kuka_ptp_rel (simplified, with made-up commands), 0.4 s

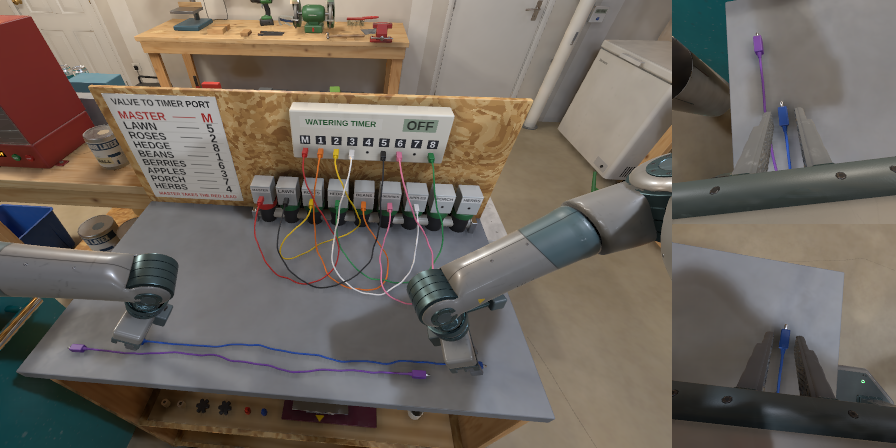R joints 89 28 -128 127 -108 90 15, 410 -259 29, 0 -50 -87, -100 0 0, 30. L joints 83 62 -119 127 55 -94 164, 413 462 28, -1 50 -86, 100 0 -1, 30. Torso joints 802. Base. Head 4 44. Camera 138 7 670, 71 5 -70, 7 -100 0

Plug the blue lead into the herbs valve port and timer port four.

R: PTP_REL {A1 -0.44, A2 -0.08, A3 -0.12, A4 -0.34, A5 -0.39, A6 -0.11, A7 0.00}
L: PTP_REL {A1 -0.49, A2 -0.13, A3 -0.01, A4 -0.30, A5 -0.36, A6 0.26, A7 0.10}
